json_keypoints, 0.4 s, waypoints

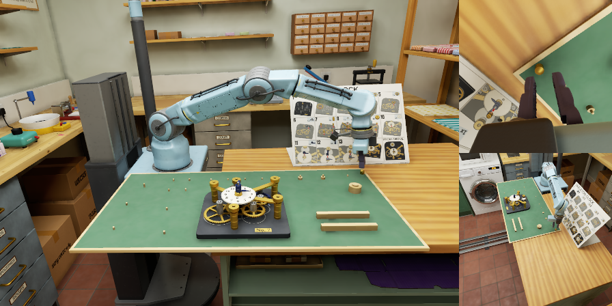R 754 -177 52, 12 -6 -99, -42 -91 0, 22. Base. Camera 364 -1122 482, -6 92 -38, 100 4 -5
{"arm": {"points": [740.1, -170.7, 170.9, 762.6, -158.5, 51.8, 745.3, -196.4, 52.0]}, "base": [0.0, 0.0, 0.000]}

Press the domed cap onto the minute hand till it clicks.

{"arm": {"points": [741.6, -170.6, 168.9, 764.7, -158.4, 49.9, 747.3, -196.4, 50.0]}, "base": [0.0, 0.3, 0.000]}
